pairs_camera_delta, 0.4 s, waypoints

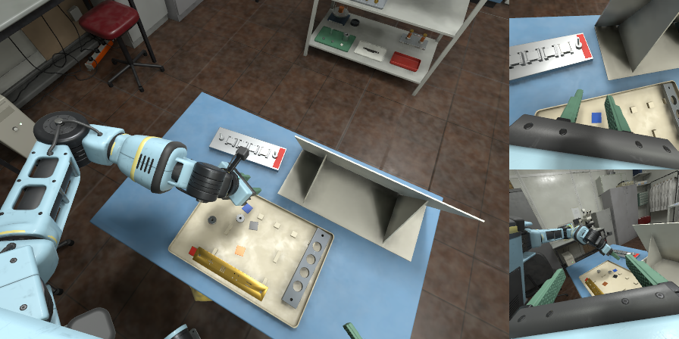R 103 285 409, -52 -72 46, 85 -44 29, 110. L -9 43 761, 46 8 89, 61 70 -38, 41. Base. Camera 783, 1 -47 -88

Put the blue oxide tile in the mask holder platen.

R: position x=+0 y=+0 z=+0 | L: position x=-12 y=+55 z=+17 rotation rx=-0.5 ry=-5.9 rz=-8.2 | base forward=+0 left=+0 turn_left=+0.0
